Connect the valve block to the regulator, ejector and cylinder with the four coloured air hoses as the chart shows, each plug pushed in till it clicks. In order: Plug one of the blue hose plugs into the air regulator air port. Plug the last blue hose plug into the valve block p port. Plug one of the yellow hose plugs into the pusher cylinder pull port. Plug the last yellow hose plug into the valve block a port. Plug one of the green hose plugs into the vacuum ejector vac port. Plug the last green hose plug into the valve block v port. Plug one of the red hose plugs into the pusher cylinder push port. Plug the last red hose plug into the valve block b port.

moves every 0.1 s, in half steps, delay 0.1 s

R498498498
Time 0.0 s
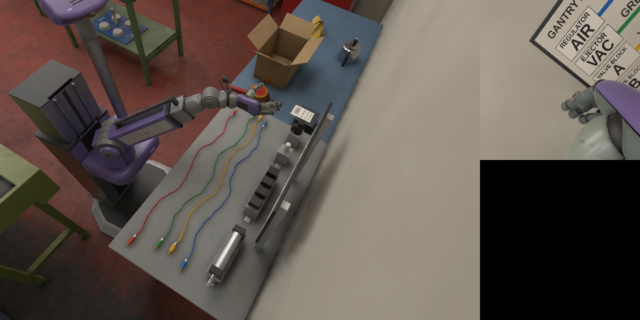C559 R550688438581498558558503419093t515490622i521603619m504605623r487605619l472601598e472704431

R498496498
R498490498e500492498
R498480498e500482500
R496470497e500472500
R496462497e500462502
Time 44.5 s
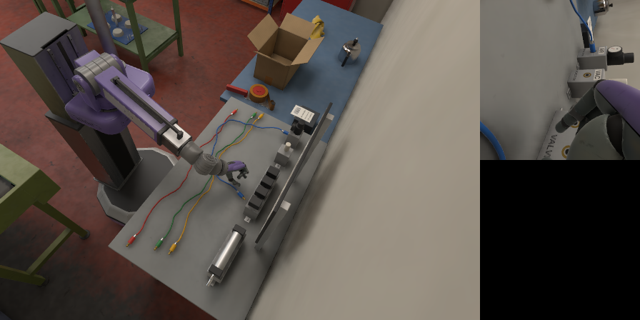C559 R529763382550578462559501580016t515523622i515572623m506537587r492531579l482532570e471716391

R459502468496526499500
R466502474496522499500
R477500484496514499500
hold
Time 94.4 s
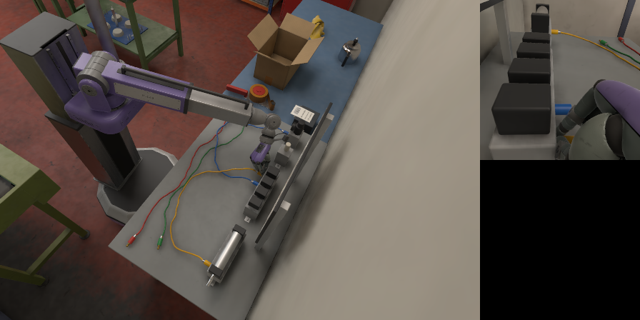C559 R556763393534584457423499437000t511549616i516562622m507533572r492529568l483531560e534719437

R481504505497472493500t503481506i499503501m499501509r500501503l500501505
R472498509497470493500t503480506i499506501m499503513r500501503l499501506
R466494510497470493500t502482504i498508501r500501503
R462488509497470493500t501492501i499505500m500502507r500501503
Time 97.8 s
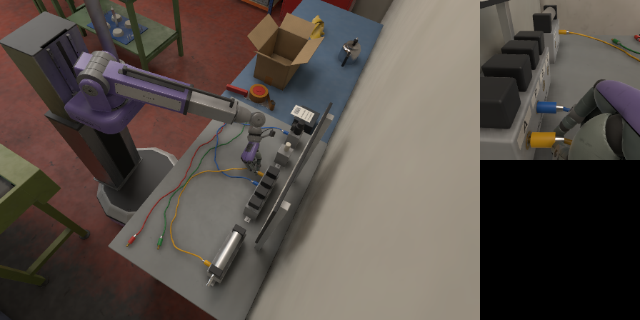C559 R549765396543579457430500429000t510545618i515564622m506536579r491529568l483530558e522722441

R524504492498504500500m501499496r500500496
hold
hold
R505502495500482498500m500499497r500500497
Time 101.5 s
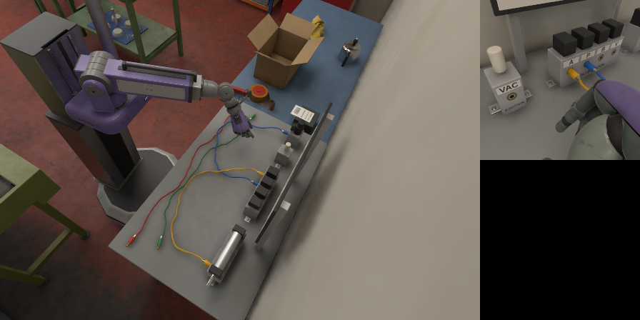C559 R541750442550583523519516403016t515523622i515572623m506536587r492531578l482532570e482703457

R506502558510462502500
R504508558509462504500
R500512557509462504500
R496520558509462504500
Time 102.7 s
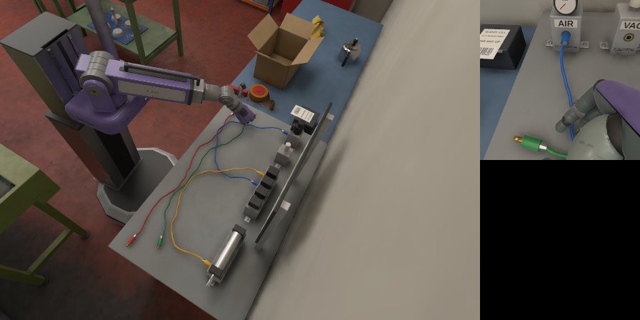C559 R540762476516578560574531440016t515523622i515572623m506536587r492531578l482532570e484712459

hold
R505506507495500493500t500501500i500501500
R510514514488500486500t500503500i500498500
R513520519485500481500
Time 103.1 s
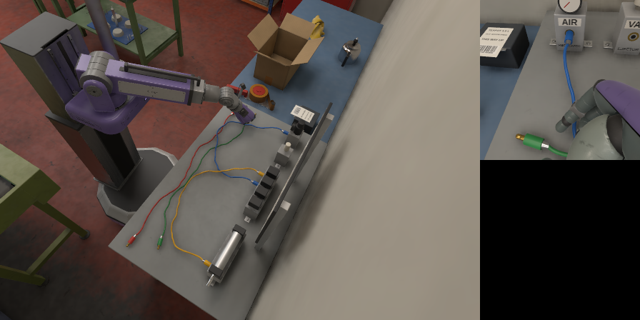C559 R540763477516579559575529441016t515523622i515572623m506536587r492531578l482532570e484712460

R513518517485498481500
R513520517487498481500
R513524517487500481500
R510528514490500486500t500505499i500497500m500500499r500500499
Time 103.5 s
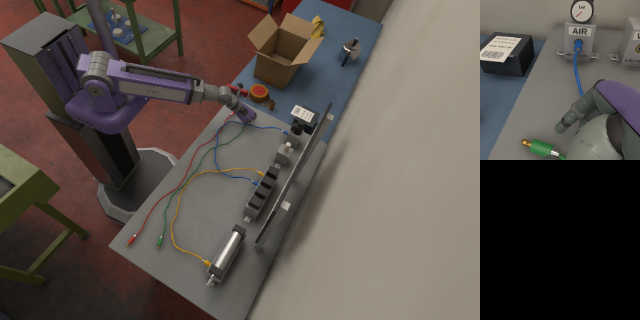C559 R544767480526582551579513439012t515526622i515570623m506536587r492531578l482532570e482718466

R506530511494500491500t500500501i500503500m500501500
R503526507i499500500
R502518502t501507498i501493499m500500499r500500498l500500499
R500508500t500499500i500502500m500499500r499500500l500500501
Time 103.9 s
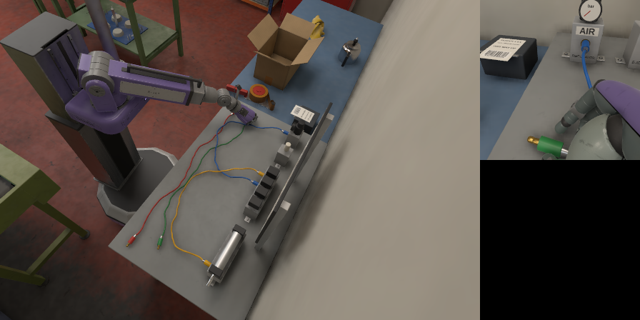C559 R546774483532582547579504439012t515527622i515571623m506537587r492531578l482532570e482725470

Rt500498500i500501500
Ri499503501m500500501
hold
hold
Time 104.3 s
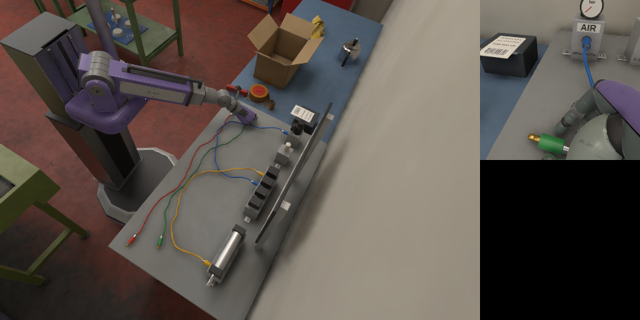C559 R546775483532582547579504439012t515526622i515570623m506536587r491531579l481532571e482726470

Rt500504500i500499500r500500499
Rt500505500i500496500
Rt500505500i501493499
Rt500504500
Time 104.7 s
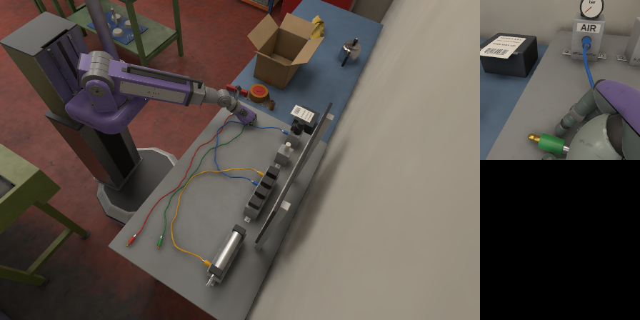C559 R546775483532582547579504439007t515529622i515568623m506536587r491531578l481532571e482726470

Rt500504500
Rt500504500i500501500
Rt500504500
Rt500499500
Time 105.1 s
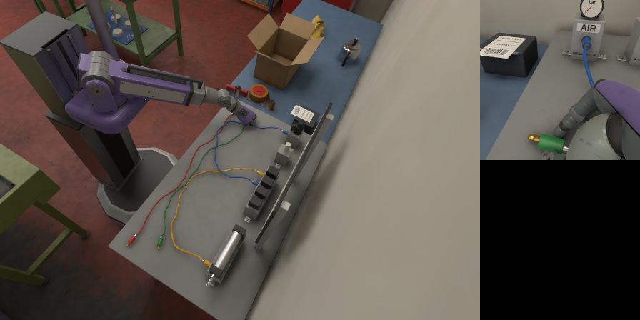C559 R546775483532582547579504439002t515533622i516563622m506536587r491531578l481532571e482726470

Ri500501500
hold
Rt500508498i500498500m500500499l501500499
Rt501516494i501490498m500498496r501499496l502499496
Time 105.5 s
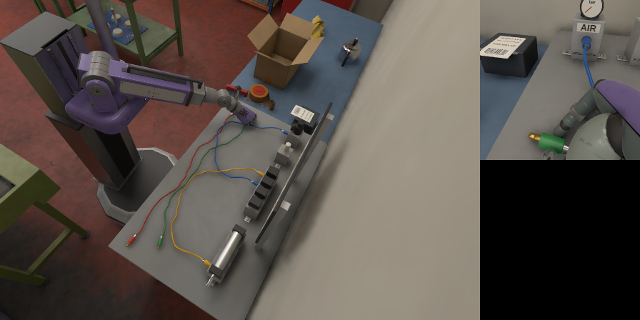C559 R546775483532582547579504439003t515532622i516565622m506536587r491531578l481532571e482726470

Rt500503500i499503500m501500500r500500499l501500500
Rt500502499i500499500
Rt501509497i501490498m500500498r500500498l500500499
Rt502517492i503481495m500498496r500499496l501499496
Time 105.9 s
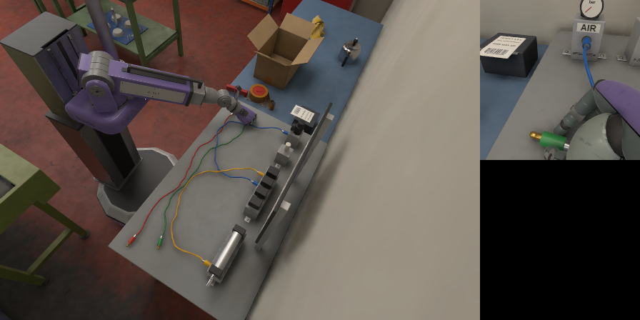C559 R546775483532582547579504439000t515537621i515566623m507536586r491531577l482532569e482726470

R499482492500504500500t502517492i503481495l502499496
R501448482500514500500t502518492m500498496r500499496l502500496
R504428468500526500500m500498496r500499496l502500496
R505432460498534500500t502517493i503482495m500499496r500499496
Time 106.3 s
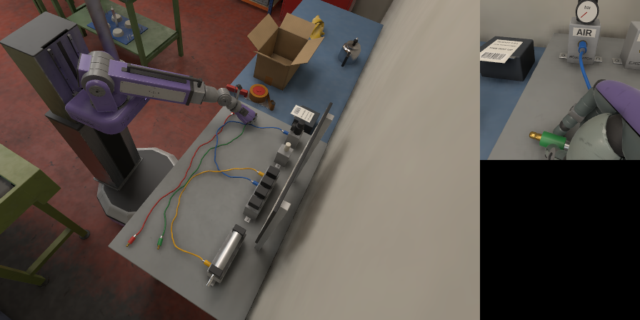C559 R546768480535582545575504434000t515538620i515564622m507534581r491530573l483531564e482720470

R508444455498538498500m500499496r500499496l501499496
R508452455498540498500m500499496r500499496l500500496
R508460453498540500500m500499496r500499496l500500497
R508468453498540500500m500499496r500499496l500500498
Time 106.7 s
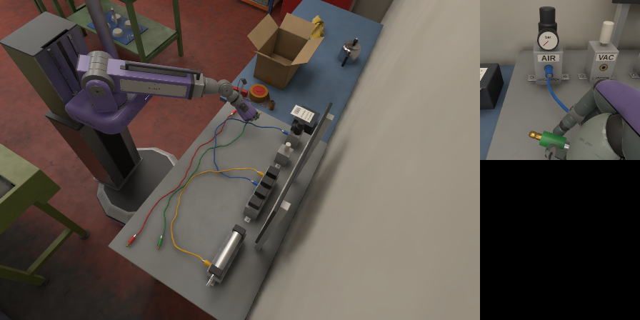C559 R548759472544582535558504419000t515539621i516564622m507533577r492529570l484530560e483713471

R509478451498540500500m500499496r500500496l500500498
R509484449498540500500
R509492449498540500500m500500497r500500497
R509496449498540500500
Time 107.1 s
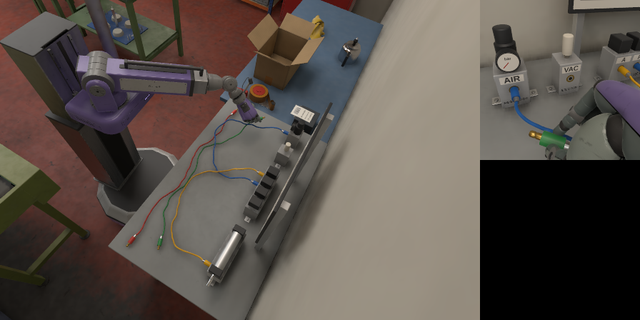C559 R551753461553583520531503405000t515539621i516564622m507532573r492528566l483531556e489709472

R511498449498540500500
R511498449498540500500
R511498449498540500500
R509498449498540500500
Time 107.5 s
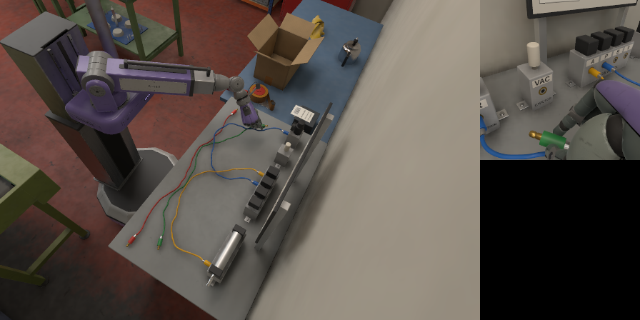C559 R553753450556583503503502400000t515539621i516564622m507532571r492528565l483531556e497710472

R511498449498538500500
R511498449498538500500
R513506451498540500500
R519518453498540500500
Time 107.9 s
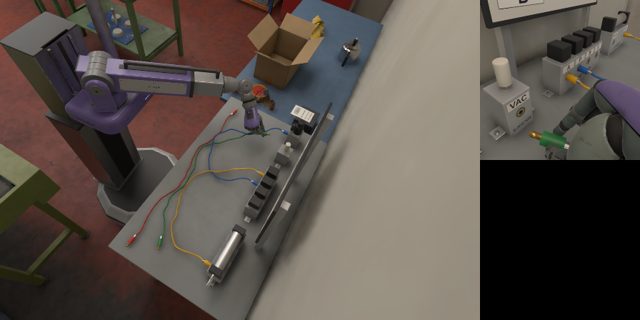C559 R555753441556582489480501402000t515539621i516564622m507532571r492528565l483531556e505710470

R522530459498534500500
R524540468498528500500
R520542479498518500500
R514536488500512500500
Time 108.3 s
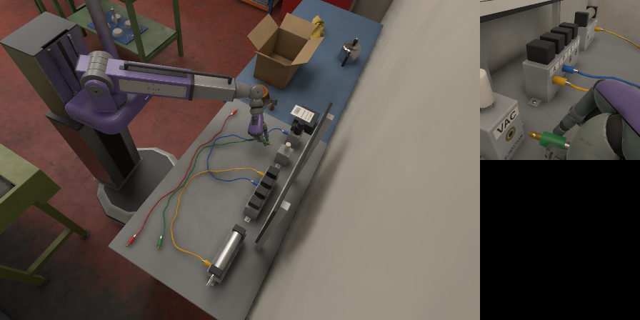C559 R559759432552582475456500410000t515539621i516564622m507532571r492528565l483531556e518716468

R507520493500506500500
R501508496
hold
R498498500
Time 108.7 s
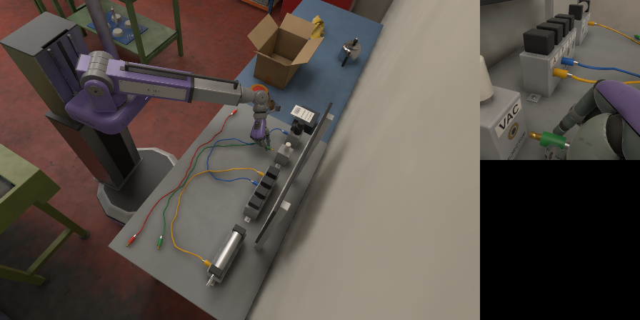C559 R562765430550582472451500413000t515539621i516564622m507532571r492528565l483531556e523720468

hold
Rt504517493m500500499r500501498
hold
R500498498502502502500
R507496497503504505500
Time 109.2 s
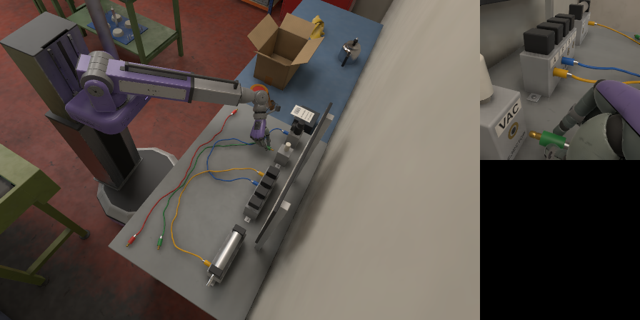C559 R562765430550582472451500413000t516539621i516564622m507532570r492529564l483531556e523720468

R513494496503506507500
R517494495505506507500
R517496495505506507500
R516496493
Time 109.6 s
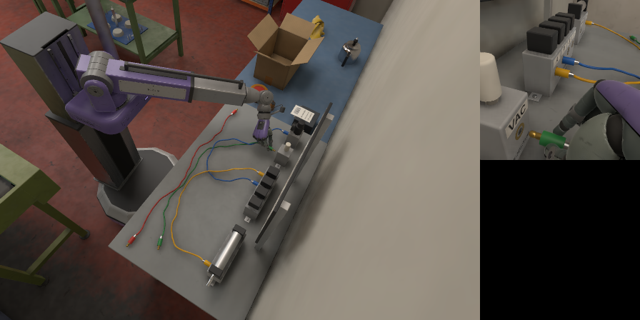C559 R565764430544585473448500415000t516539621i516564622m507532570r492529564l483531556e530719467

R512496492
R510498492
R510498492
R509498494
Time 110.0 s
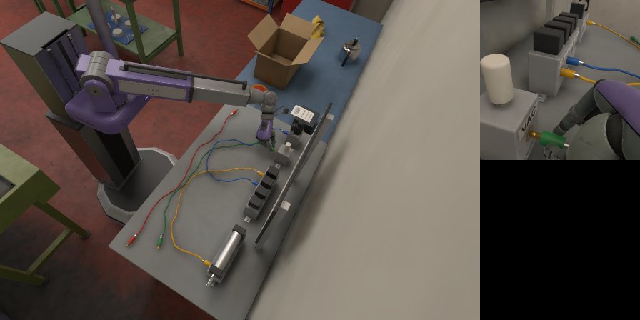C559 R568764428544586473447500415000t516539621i516564622m507532570r492529564l483531556e533719465

R505496495
hold
hold
hold
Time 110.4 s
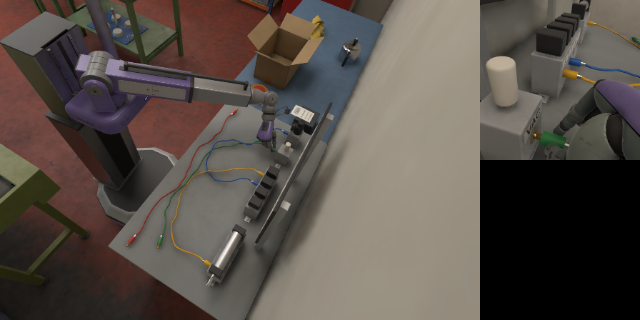C559 R568764428544586473447500415000t515539621i516564622m507532570r492529564l483531556e534718465

R500500498t504526486i505470489m500500501l501500502
Rt506535478i508461481
Ri508460481m500501500
R503498496500502500500t507535477i508459480m500500499l500500501
R507498495500506500500
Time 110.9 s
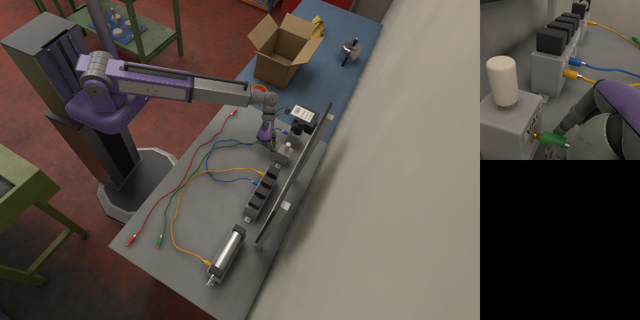C559 R568764428544586472447500415000t515540620i516564622m507533571r492529564l483531557e534719465

R513500494500512498500
R518500493500514498500
R519500493500516500500
R518500493500516500500t509532479i509458479
